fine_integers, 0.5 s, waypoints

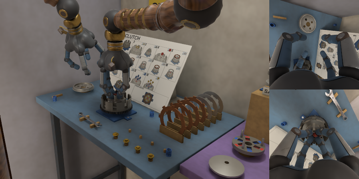R 653 211 906, 0 -1 -100, 28 96 -1, 17, tips 0 -19 178, 21 0 179, 0 18 178, -16 0 177. L 723 411 980, 46 11 -88, 69 58 43, 77, tips 0 48 179, 48 0 179, 0 -49 179, -49 0 179. Base. Camera -146 -354 1307, 80 48 -36, 52 -86 1
65296,21098,90624,4489,31074,-85,1746,0,-1932,17793,2085,-23,17914,-38,1773,17804,-1589,32,17733,72290,41111,97969,12171,24479,4443,7716,0,4808,17883,4818,20,17897,13,-4868,17926,-4859,42,17911,0,0,0

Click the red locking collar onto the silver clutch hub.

65244,21083,90778,4486,31070,-92,1445,0,-1839,17749,1667,-4,17733,13,1561,17707,-1528,32,17683,72301,41106,97962,12171,24480,4444,7673,0,4758,17888,4806,19,17886,13,-4858,17932,-4848,41,17917,1,2,0
